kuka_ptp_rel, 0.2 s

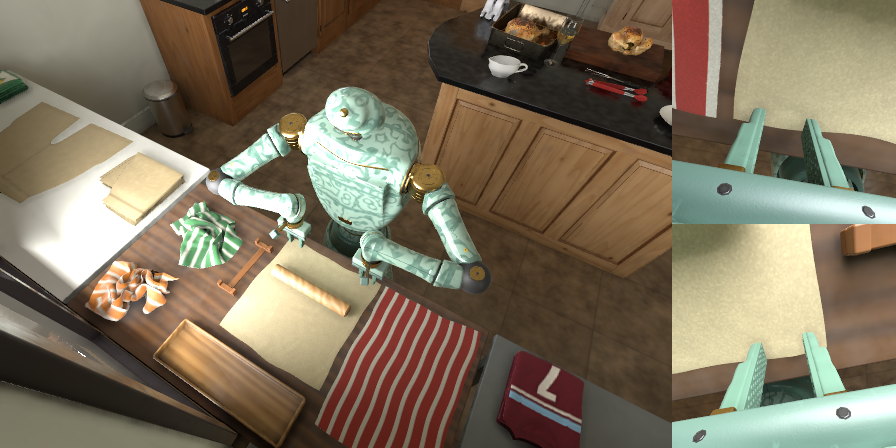R joints 81 34 -85 136 -150 120 59, 338 -105 831, 1 0 -100, -2 -100 0, 35. L joints 87 53 -92 141 -142 108 53, 339 187 829, 1 1 -100, -3 -100 -1, 35. Torso joints 233. Base. Camera 883 345 1920, -51 -27 -81, -49 87 2

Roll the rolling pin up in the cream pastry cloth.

L: PTP_REL {A1 -0.05, A2 0.23, A3 -0.03, A4 -0.05, A5 -0.01, A6 -0.14, A7 -0.19}
